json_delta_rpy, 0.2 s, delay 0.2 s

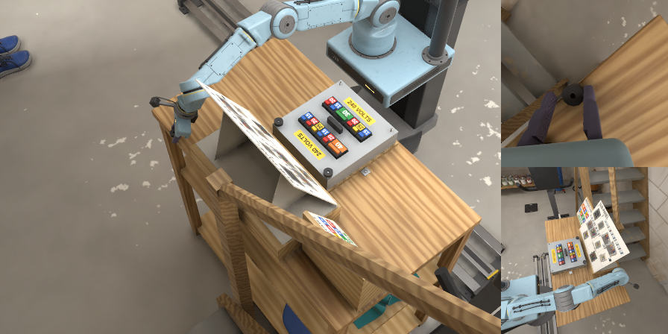R 838 -57 17, 40 -23 -89, -50 -87 0, 39. Base. Camera 1253 1090 1613, -27 -47 -84, -81 59 -6

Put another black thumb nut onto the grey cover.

{"arm": {"grip": 0.00}}
